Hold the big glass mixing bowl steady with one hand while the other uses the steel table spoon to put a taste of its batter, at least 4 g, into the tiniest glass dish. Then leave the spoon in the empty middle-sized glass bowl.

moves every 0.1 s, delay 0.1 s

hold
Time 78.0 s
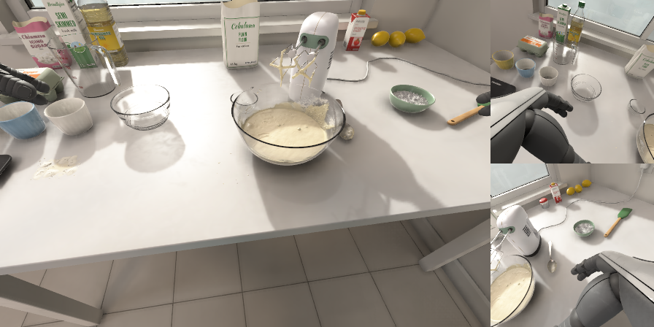C548 R575534304427566519556542571096t515488623i524605624m506606625e636528227 L442530304572565525560459431096t515512623i524395624m506394625e372529241

hold
Ri501500500
Ri502500500m501500500
Rm502500500
Rm502500500
hold
Ri501500500
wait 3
Li501500500
Li502500500m501500500
Lm502500500
hold
hold
Li501500500
hold
Ri500498501 Li501502501
R501501503497500502500t500505501i500491501m500494500 L501500500501502502500t500495501i500509501m500506500
R502502508492501506500t500511501i500485501m500488500 L501500501504506506500t500489501i500514501m500512500
R502504511488503509500t500511501m500488500 L503501502507511510500t500489501i500512500m500512500
R501506512487505511500t500513500i500490499m500488500 L503501503508514514500t500487500i500510499m500512500
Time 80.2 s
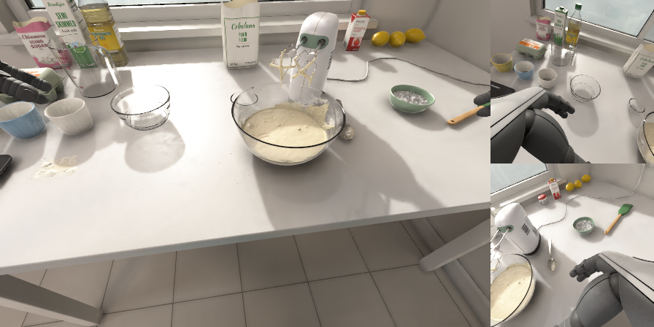C548 R575534306424563515554550567086t515495624i524594626m506598625e636529232 L442530305570568523558465426086t515505624i524406626m506402625e372529242

R499508512486508512500t500512500i500489500m500488500 L504500503510517517500t500488500i500511500m500512500
R498510512484511512500t500512500i500488500m500488500 L505500503511519519500t500488500i500512500m500512500
R497511513484513512500t500513500i500487500m500488500 L506501503512522522500t500487500i500507500m500512500
R498512514483515513500t500511500i500489500m500488500 L507502503513524524500i500505500m500505500
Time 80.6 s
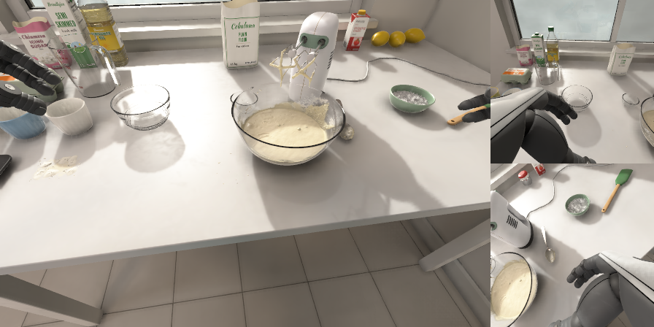C548 R574537311415552513551572547058t515509624i524580625m506584625e636531240 L443531306556581518542491410058t515491624i524419625m506416625e373529244

R498513514482516513500t500510500i500495500m500489500 L507502503513526525500t500497500i500504500m500505500
R496512514482518513500t500507500i500496500m500495500 L507502503513527527500t500497500m500503500
R496512515482519513500t500502500m500496500 L507501503514528528500t500497500
R496513515482520513500t500503500 L508502502514529529500t501486498i499507499m500508498e502498505
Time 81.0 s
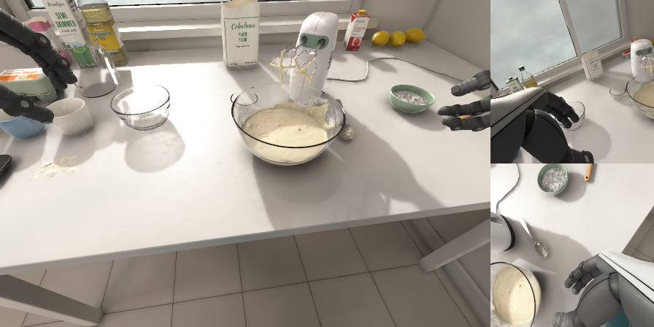C548 R573542318411539523542590514037t515520624i524572625m506573625e635533246 L445532307528594519503519402046t515484624i524423625m506422625e375529248

R496513515481521512500t500505499i500497499m500496499 L508503502514530529500t500498500i500501500m500502500e503498505
R496512516480522512500t500502500i500501500m500499500 L508504502513531530500t500502500i500499500m501499500e503497505
R496512516479523513500i500501500 L508504502513531530500
R496513516479524513500 L508504502513530530500
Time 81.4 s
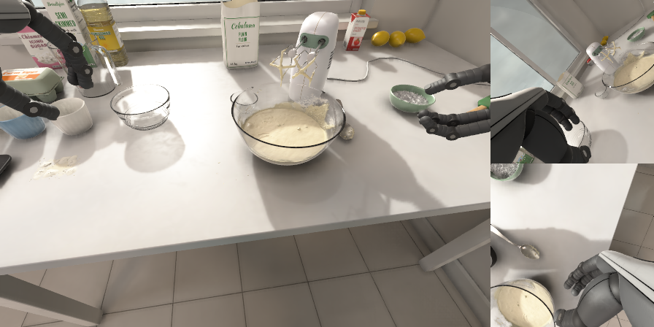C548 R571547325414531540523594476032t515523624i524570625m506570625e634536252 L447533308497595532451527417040t515480624i524425625m506425625e376527250

R495513517480524512500 L507504502512530530500
R495512518480524512500 L506505502512531530500
R496511518479525512500 L506505502512531530500
R496511517479525512500 L506505502512530530500
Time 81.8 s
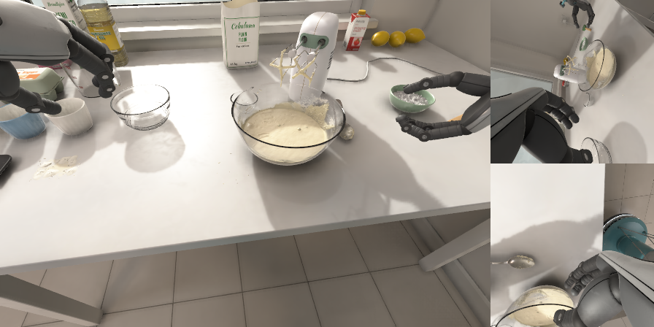C548 R570553333426531560492584446034t515522624i524571625m506571625e632540257 L450535310478581555412508453044t515482624i524424625m507423625e378528253

R497511518479525511500 L506505503512530530500
R497511519479525511500 L505505503511530529500
R498510519480525511500 L504506503511530528500
R499510518480525511500 L504506502511530528500e501498501
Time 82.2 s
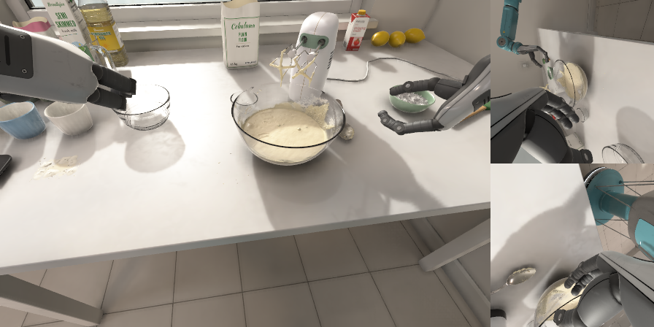C548 R569558342445541573456560433034t515522624i524571625m506571625e629543263 L452536312477559578404472493044t515482624i524424625m507423625e379528255

R500509518480526510500 L504505502511530527500
R501509519481526510500 L503504503512529526500
R503509519482525509500 L502505503512529525500
R503508519483525509500e496500508 L502504502512530525500
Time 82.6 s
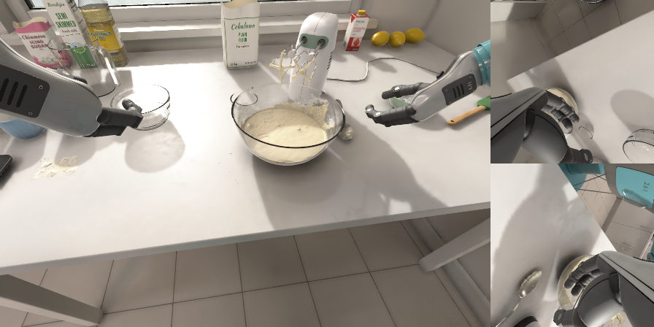C548 R570563350466556576425532442034t515522624i524571625m506571625e627545267 L454538314495538592426436523044t515482624i524424625m507423625e379528255

R503508519484525508500 L502503502512529524500
R502508519485524507500 L501503502512529522500
R499509517487523506500 L501504502512528521500e495502493
R495509517488523505500 L501503501512527520500
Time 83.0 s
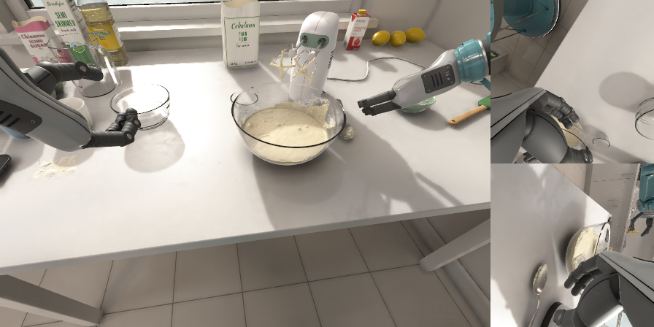C548 R572566357485570570406512468034t515522624i524571625m506571625e624545271 L456538314526525593465412533044t515482624i524424625m507423625e378529253

R491509516489521505500 L501502501511526518500
R488510515490519504500 L500503502510525516500
R487509514492518503500 L501502502510523514500
R487508512494516502500 L501501501509520512500
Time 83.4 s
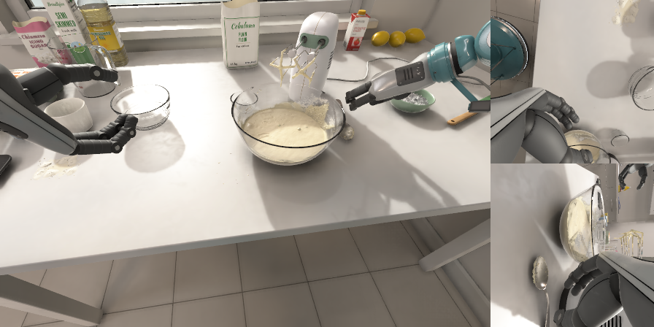C548 R569571364500580560400503496034t515522624i524571625m506571625e620546277 L457540315553521582500403525044t515482624i524424625m507423625e377531252

R488507510496513502500 L501501501507516509500
R490505507497510502500 L500501501505513507500
R494504504498506501500 L500500500504509505500
R498502502
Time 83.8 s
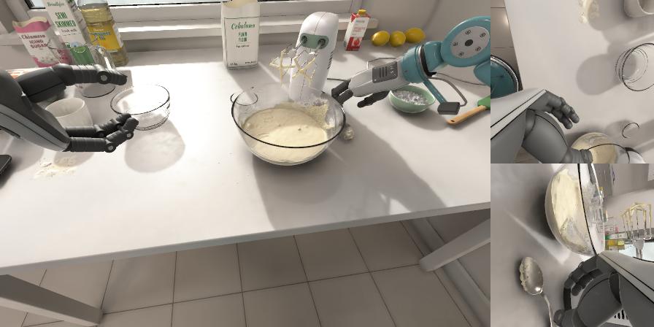C548 R565574368508584554401500514034t515522624i524572625m506571625e618546280 L458540315568522570517402514044t515482624i524424625m507423625e376532251

hold
R500500500500500500500
hold
hold
R501503500500501500500
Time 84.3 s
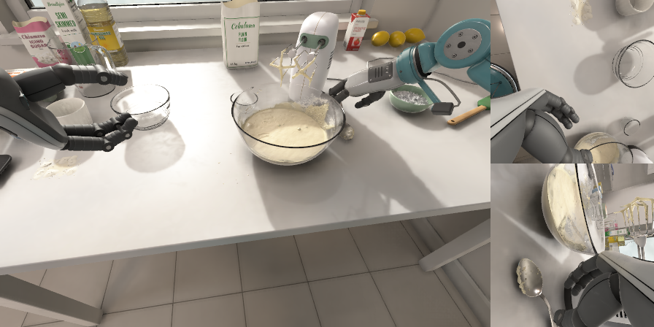C548 R564574368508584554401500515034t515522624i524572625m506571625e617546280 L458540315569521569518402512044t515482624i524424625m507423625e376532251

R502509501
R502516502500502500500
R502521502500503500500
R502519501
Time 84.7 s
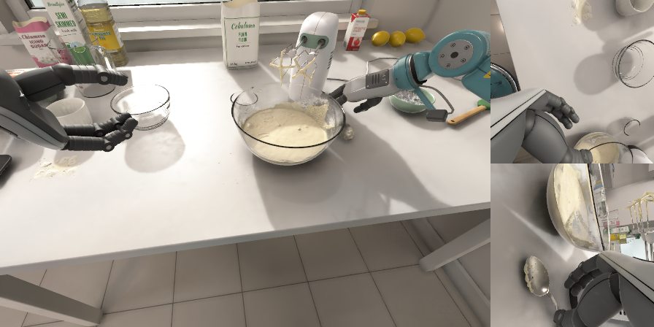C548 R565580368510584554402500518034t515522624i524572625m506571625e618548279 L458540315569521569518402512044t515482624i524424625m507423625e376532251

R502513501
R501507500
hold
hold
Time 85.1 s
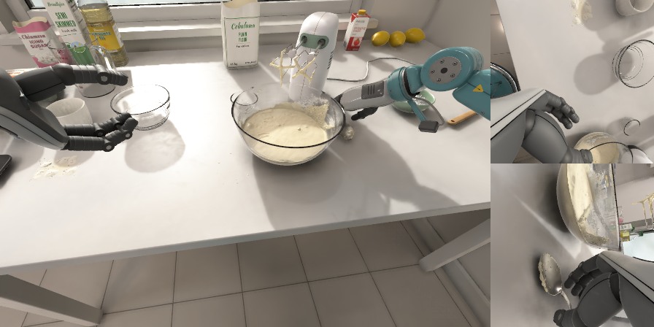C548 R566584368510584554402500518034t515522624i524572625m506571625e618550279 L459540315569521569518402512044t515482624i524424625m507423625e376532251

hold
R500501500
R500502500
R500504500
R500504500
R499504500
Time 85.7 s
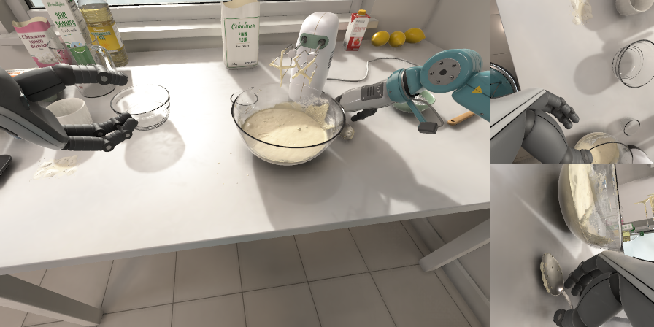C548 R566585368510584554402500518034t515522624i524571625m506571625e618550279 L459540315569521569518402512044t515482624i524424625m507423625e376532251

R500500500
hold
hold
hold
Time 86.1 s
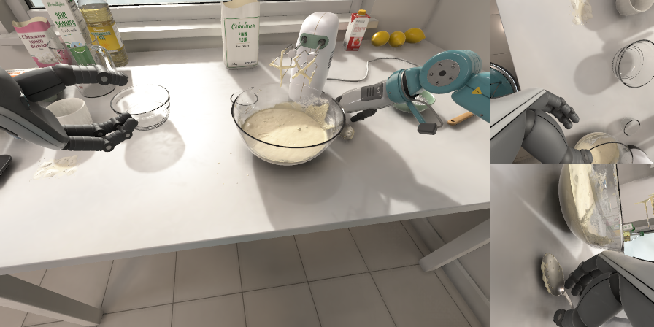C548 R566585368510584554402500518034t515522624i524571625m506571625e618550279 L458540315569521569518402512044t515482624i524424625m507423625e376532251

hold
Ri500500501
Rt500505500i500496500m500495500
R500499501i500495500
R500498501500501500500t500505500i500494500m500495500
R500497500t500505500i500495500m500495500
R500497499t500504500i500495500m500495500
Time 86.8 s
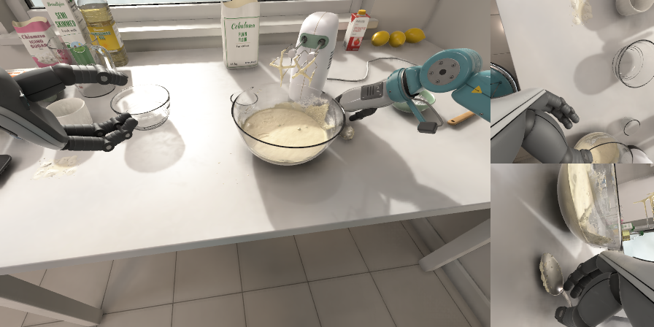C548 R566584368510584553402500519022t515528624i524565626m506565625e618550279 L458540315569521569518402512044t515482624i524424625m507423625e376532251

Rt500504500i500494500m500495500
Rt500504500i500495500m500495500
Rt500504500i500494500m500495500
Rt500504500i500494500m500495500
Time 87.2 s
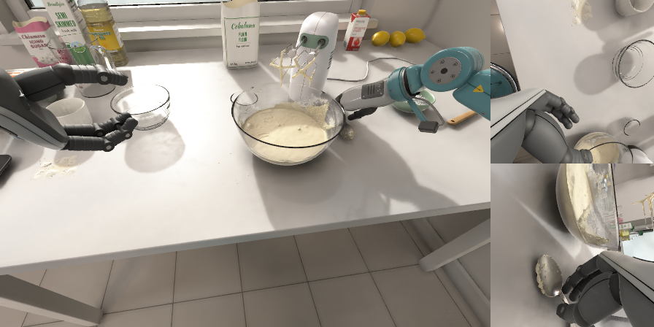C548 R566584368510584554402500519012t515533625i524560626m506559626e618550279 L459540315569521569518402512044t515482624i524424625m507423625e376532251

Ri500496500m500495500
Rt500499500i500500499m500495500
Rm500495500
Rt500507498i499494498m500498498
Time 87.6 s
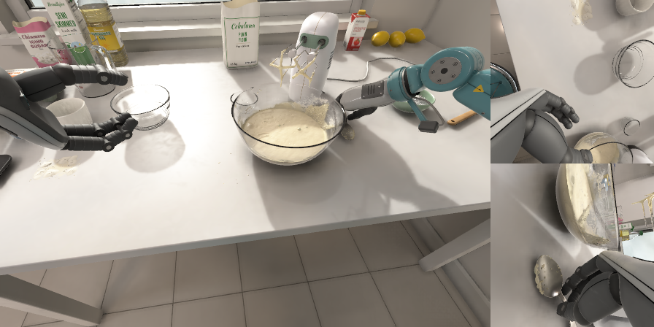C548 R566584368510584554402500519009t515532625i524558625m506553626e618550279 L459540315569521569518402512044t515482624i524424625m507423625e376532251

Rt501514496i499492498m500497497
Rt501519494i498489497m500496496
Rt502515495i498492498m500495497
hold
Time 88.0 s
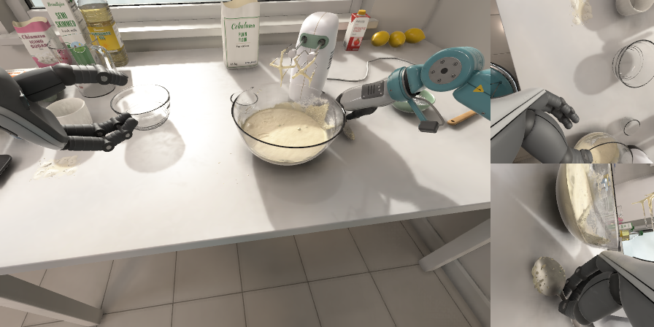C548 R566584368510584554402500519001t515537624i524554625m506552624e618550279 L458540315569521569518402512044t515482624i524424625m507423625e376532251

R500499500
R500498500i499492497m499495498
R501495499
R501490498
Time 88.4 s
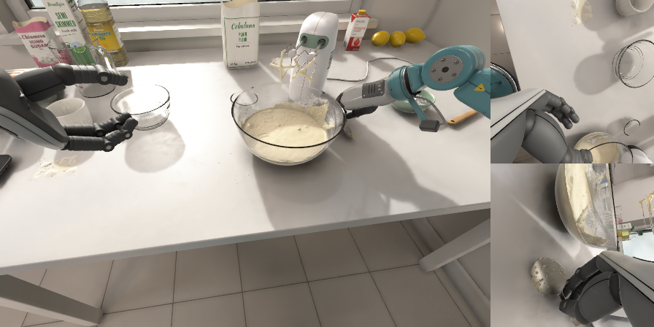C548 R566582368510584554402500519000t515539623i524553625m506551623e618549279 L458540315569521569518402512044t515482624i524424625m507423625e376532251

R502486495t502508497m500497499
R503484492t501506498i498495498m500498499
R504485491
R502489493
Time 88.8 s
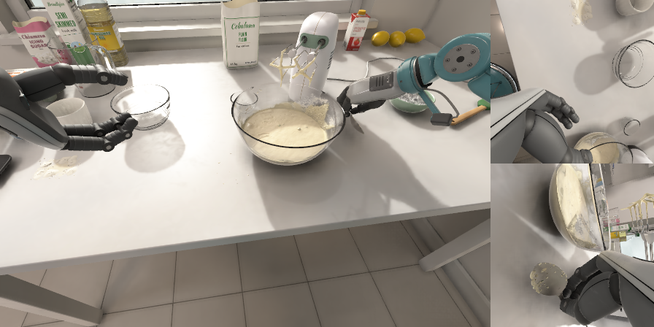C548 R567576365510584554402500519000t515539623i524553625m506551624e620547277 L459540315569521569518402512044t515482624i524424625m507423625e376532251

R501493495i499494498
R501497498
hold
hold
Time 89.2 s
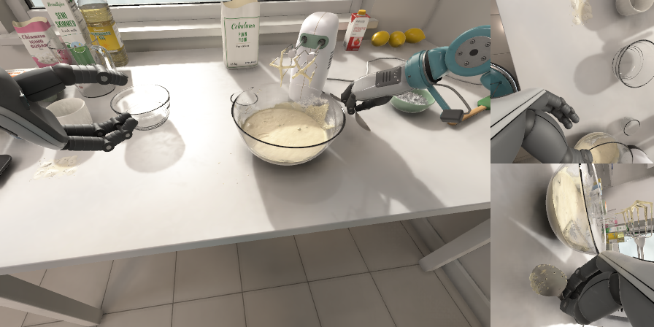C548 R567575364510584554402500519000t515539623i524552625m506551624e621546276 L458540315569521569518402512044t515482624i524424625m507423625e376532251

R500495492501498498500
R501489483504495496500
R502484476506493494500t503506498
R501481471508491492500
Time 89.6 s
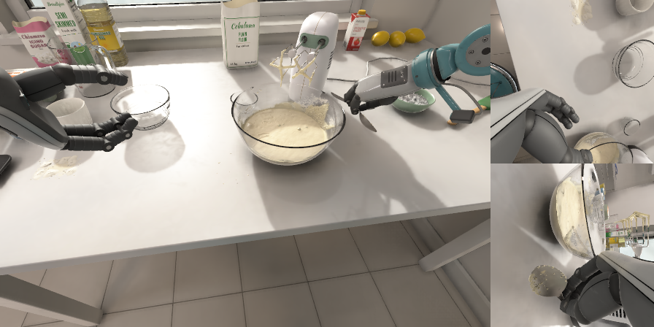C548 R568570358511580558401505513000t515539623i524552625m506551624e624544272 L459540314569521569518402512044t515482624i524424625m507423625e376532251

R500479466509489490500
R499478462509489490500t502507498i498494497
R499478461509489490500t503509498i497493497m500497499
R498479462510489489500t503511497i497492497m500496499
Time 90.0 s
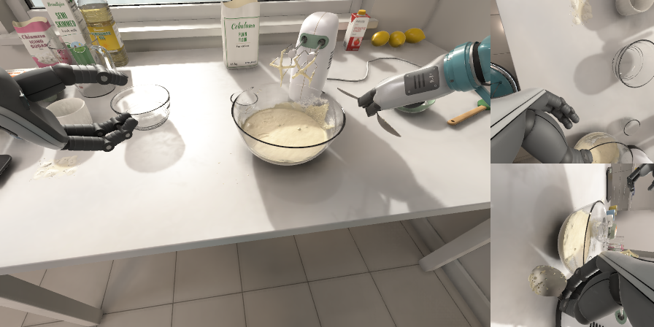C548 R567561343512569571402518499000t515539623i524552625m506551624e630540261 L459540315569521569518402512044t515482624i524424625m507423625e376532251

R497482463509489489500t503512496
R496485466508490490500t503512496i498491496m500497498
R496490472506491492500i498490496m500496498
R496494478504493494500
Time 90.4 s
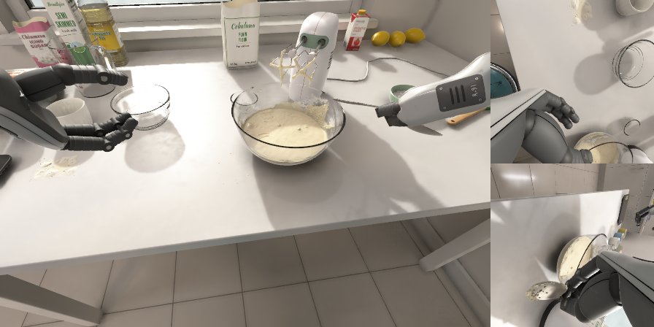C548 R566554329511558581407534488000t514540623i523552625m506549623e634536252 L458540315569521569518402512044t515482624i524424625m507423625e376532251

R497497487502496496500t503509497i498492497m500498499
Rt503505499i499494498m499500500
R500500500500500500500t503503499i499495498m500501500
hold
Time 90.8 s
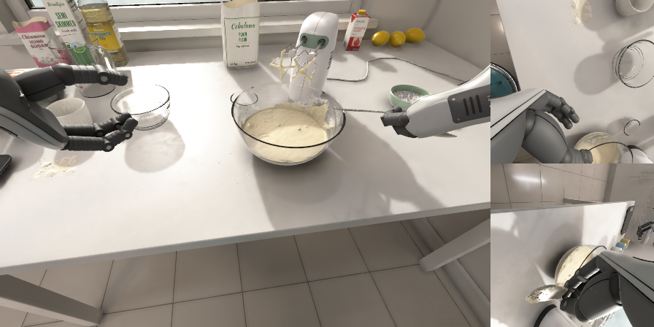C548 R565553326510556582408537486000t515539624i524551625m506549623e634535250 L459540315569521569518402512044t515482624i524424625m507423625e376532251

hold
R493498499501496498500t502505499i499496499
R486495498503492495500 L501501500500499500500
R478492496504488493500 L502501500499497499500
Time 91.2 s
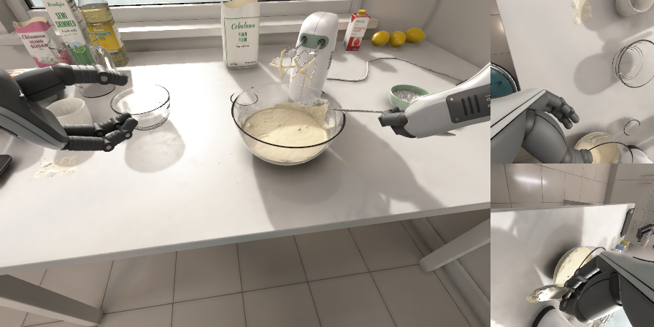C548 R562552326507554584410540481000t515539624i524552625m506550623e633536253 L459540315568521570518402512044t515482624i524424625m507423625e376532251

R473491495505486493500 L502502500499496498500
R468489496507484493500i498494498e488502529 L502502500499496498500
R465488497508484493500e485500532 L503503500499495498500
R461487498509484493500e481499536 L504503500499494498500
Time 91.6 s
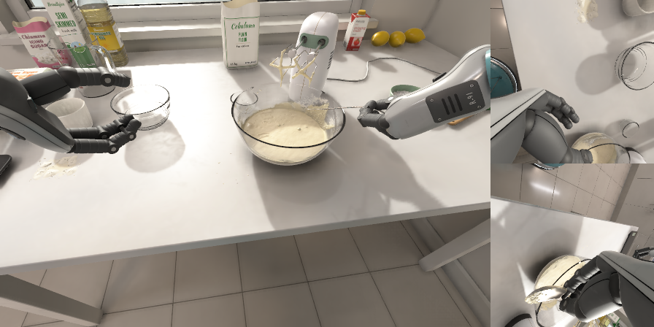C548 R548547324493546589421552467000t515539624i524551626m506550623e628537265 L460541315564521574514402515044t515482624i524424625m507423625e377532252

R458488498509484494500 L505504500499493498500
R455488498510485495500 L505504499499492497500
R454490498510486497500t503506498m500499500 L505504499498491497500
R454492497510488499500 L505504500498491497500
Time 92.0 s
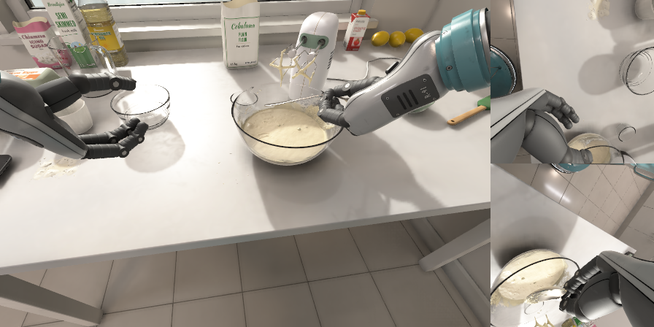C548 R529542323476534591434563459000t515539624i524551626m506550624e617537281 L461542315556520580509402518044t515482624i524424625m507423625e378532255

R454495497509490500500 L506504500498491497500
R455498497509492502500e469500526 L506504500498491496500
R456502499508494503500e470502523 L506505500498491497500
R459505500507496505500t503507498m499498499 L506504500499492497500
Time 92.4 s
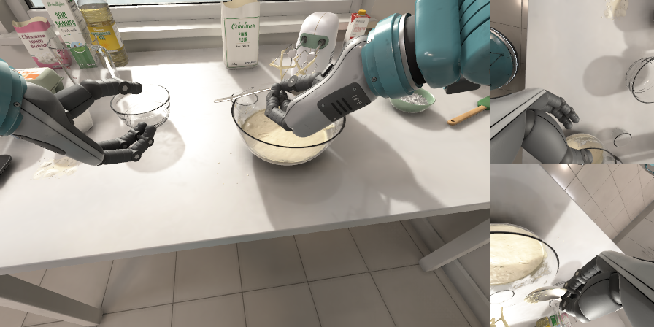C548 R509540323465522591438567460000t515539624i524551626m507549624e604537293 L463544315546520587501402522044t515482624i524424625m507423625e381532259

R462507502506498506500t503508497i498493497 L505503500499493497500
R465509503505500506500t503510497i498492497m499497499 L504503500499493498500
R468510503505501506500t503511496i497492496 L504503500499494498500
R473510502504501506500t503513496i497491496m500496498 L503502500499496498500
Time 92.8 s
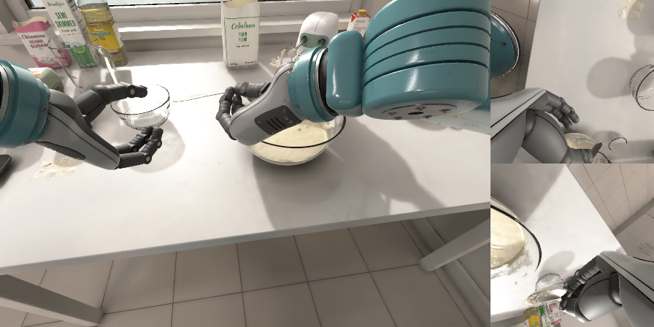C548 R494543324463512592432564465000t515540624i524551625m506548623e591543300 L465545315537519591496403523044t515482624i524424625m507423625e384531262

R477510502503501506500 L502502500499497499500
R482509503502502505500t504508497i498492497m500499499e485511504 L502501500499497499500
R487507503501502504500t503504499i499495498m500501501 L502501500
R493503501
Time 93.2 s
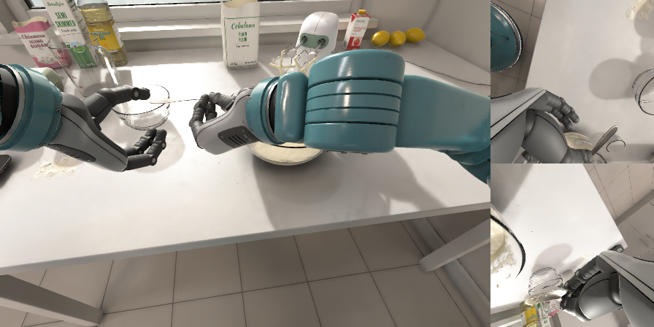C548 R486547325465506593427560468000t515540624i524551625m506548623e584548302 L466546315534520592493403524044t515482624i524424625m507423625e385531263

hold
R500501500
hold
R500500500 L500500501t500497500i500502500m500503500
L501500505499499500500t500495500i500505500m500505500
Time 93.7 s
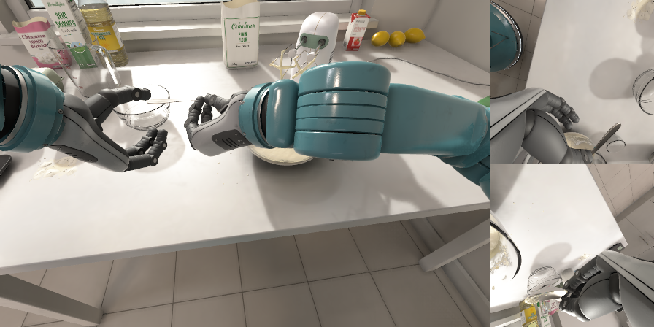C548 R485547325465506593426560468000t515539624i524551625m506549624e584549302 L466546315534520592493403524044t515482624i524424625m507423625e385531264

L503501511497498500500
L505502518494498500500t500496500i500504500m500505500
L506502523493498500500t500496500i500504500m500505500
L506503523495498500500i500504500m500505500
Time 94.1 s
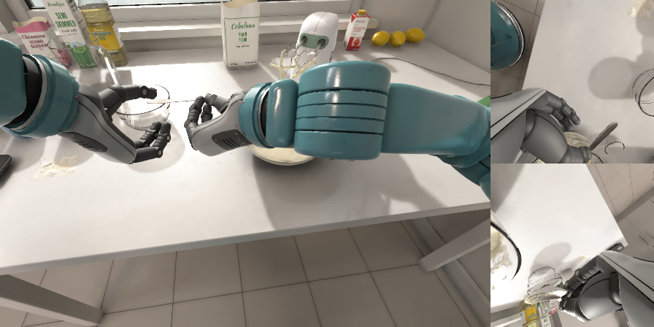C548 R485547325465506593427560468000t515539624i524551625m506549624e584548302 L467547321532525591492405529033t515477624i524429625m507429625e390531268

L506505521t500497500i500504500m500505500
L505505516t500496500i500504500m500505500
L504503511i500504500m500505500
Lt499496500i500504500m500505500
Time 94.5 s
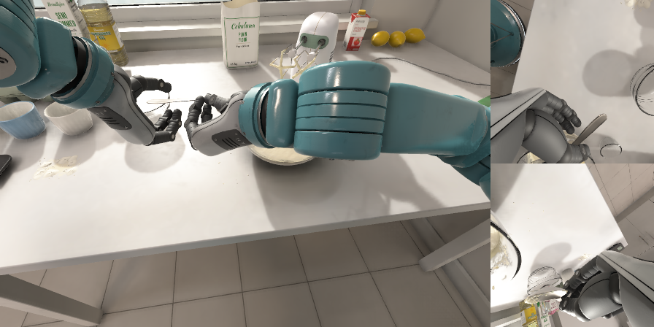C548 R485547325465506593427560468000t515539624i524551625m506549624e584548302 L469549329531528591492406532024t516473624i524434625m507435625e393532272

Lt499496500i500504500m500505500
Lt500496500i500504500m500505500
Lt500496500i500505500m500505500
Lt500496500i500505500m500505500
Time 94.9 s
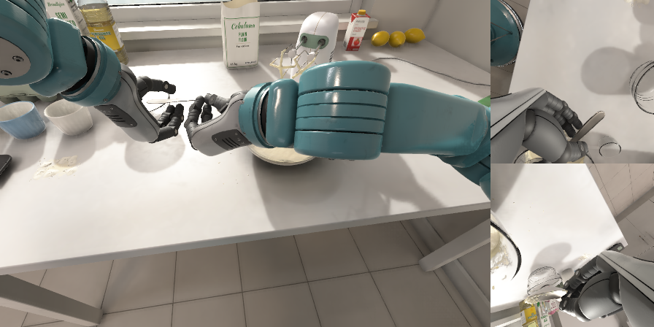C548 R485547325465506593427560468000t515539624i524551625m506549624e584548302 L470549330531528591492406532014t515469624i524439625m507441625e393532272

Lt500496500i500505500m500505500
Lt500496500i500505500m500505500
L500500501t500495500i500505500m500505500
Lt500495500i500505500
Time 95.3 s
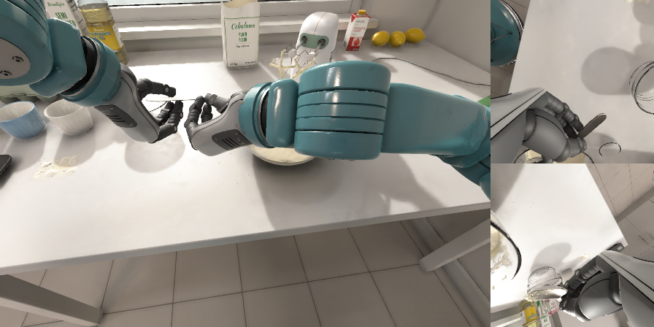C548 R485547325465506593427560468000t515539624i524551625m506549624e584548302 L470549330531528591492406532004t515465624i524445625m507447625e393532272

Lt500495500i500504500m500501500
Lt501492497i499503498m499505497
Lt502478490i497510495m498512493
Lt505465480i495516491m497519488
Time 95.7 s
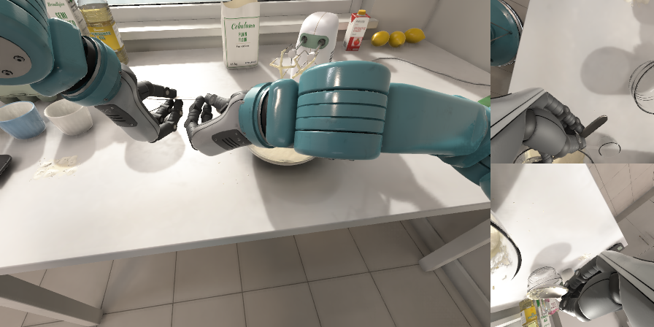C548 R485547325465506593426560468000t515539624i524551625m506549624e584548302 L470549330531528591492406532000t515462624i524448625m507448626e393532272

Lt505463478i495518491m498520487
Rt501504499i499496499 Lm498520487
Rt500501500i499498500 L500500500499500500500i492516492
Rt500499500i500500499m500501500 Lt505464479i493517491
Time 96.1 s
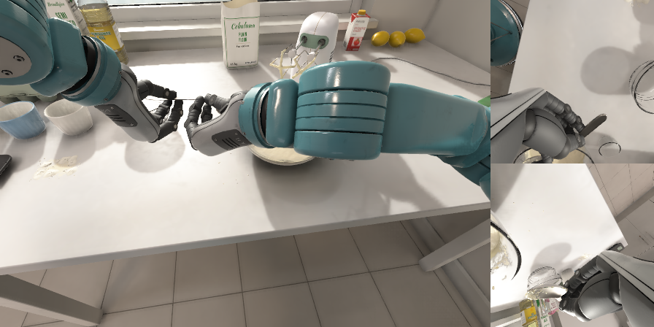C548 R485547325465506593427560468000t515539624i524552626m506549624e584548302 L470549330531528591492406532000t516460623i525449625m506449625e394532272

Rt500498500i500501499m500502500
Rt500498500i500503500m500503500
Rt500497500i500503500m500503500
Rt501494500i500507500m500508500
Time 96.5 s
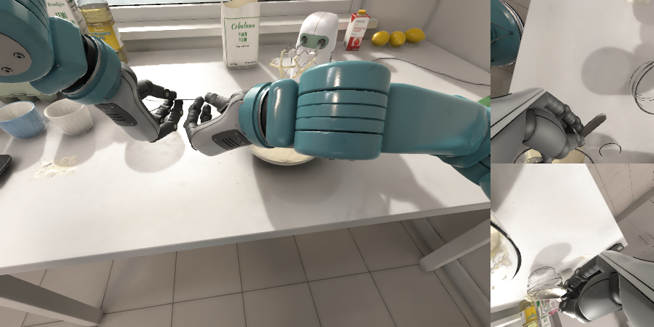C548 R485547325465506593427560468001t515537624i524554625m506551624e584548302 L470549330531529591492406533000t515460623i524449625m506449625e394532272

Rt500489500i500512500m500514501
Rt500485500i500516500m500518501
Rt500486500i500515500m500517501
Rt500492500i500510500
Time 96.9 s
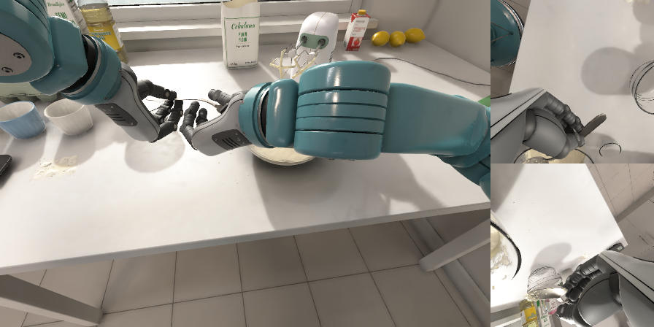C548 R485547325465506593427560468027t515525625i524567625m506567625e584548302 L470549330531529591492406533000t515460623i524449625m506449625e394532272

hold
hold
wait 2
R500500499
R501500498
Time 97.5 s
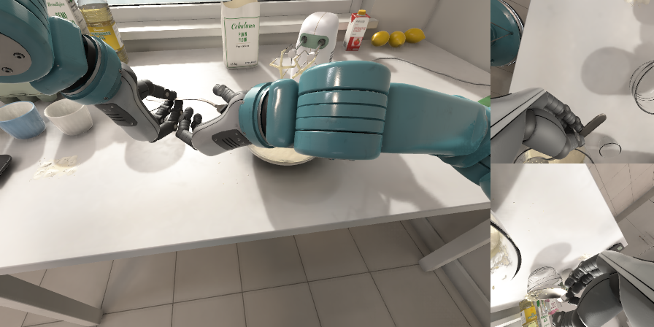C548 R485547325465506593427560468040t515519625i524574625m506574625e584548302 L470549330531529591492406533000t515460623i524449625m506449625e394532272

R502500496
R503500493
R504499489499499499500
R506498486498498497500
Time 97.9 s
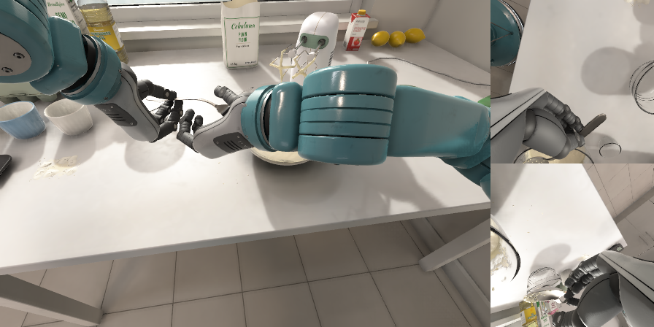C548 R486547323464506593427560468040t515519625i524574625m506574625e584548302 L470549330531529591492406533000t515460623i524449625m506449625e394532272

R510496486497495491500
R514496488496492486500
R520496490496491484500e517472495
R525498491495490484500e521477492
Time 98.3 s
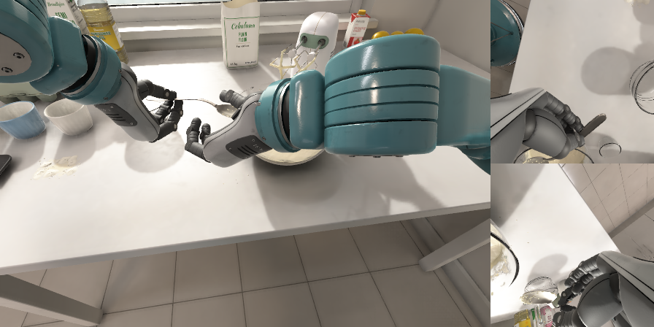C548 R491546317458516589439568459040t515519625i524574625m506575625e589540301 L470549330531529591492406533000t515460623i524449625m506449625e394532272

R529500494495489484500e524485490
R532503497495489484500e525489488 L500501500
R535505500495489484500
R537505501495489485500
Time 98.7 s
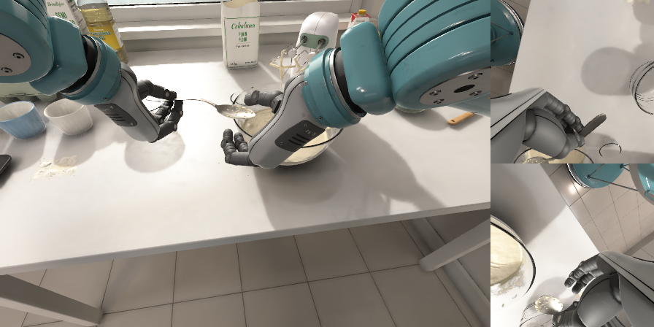C548 R503547314450532581464577447040t515519625i524574625m506575625e600535295 L470549330531529591492406533000t515460623i524449625m506449625e394532272

R538507503494489485500
R538508504494489485500
R538508505495488485500
R537509506495488485500
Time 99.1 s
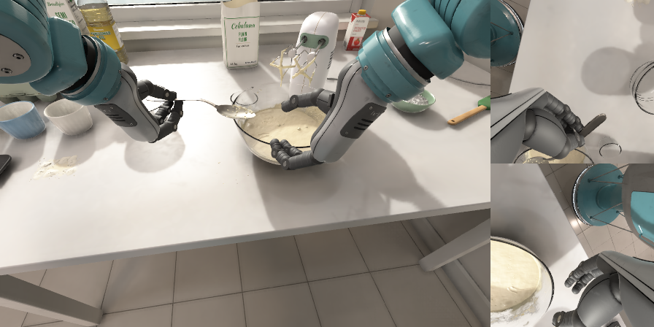C548 R519551315447550569490577437040t515519625i524574625m506575625e608534289 L470549330531529591492406533000t515460623i524449625m506449625e394532272

R534509506495488486500
R530508505495488486500
R525507504496488486500 Lt505465480i494519490m497521486
R519505503496488487500
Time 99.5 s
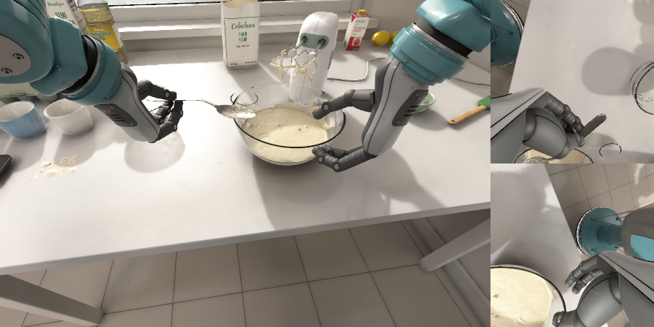C548 R534555317447565555518571432040t515519625i524574625m506575625e611534287 L470549330531529591492406533000t515460623i524449625m506449625e394532272

R510503502498492492500
R503501501
R501500500500500499500
R500500500
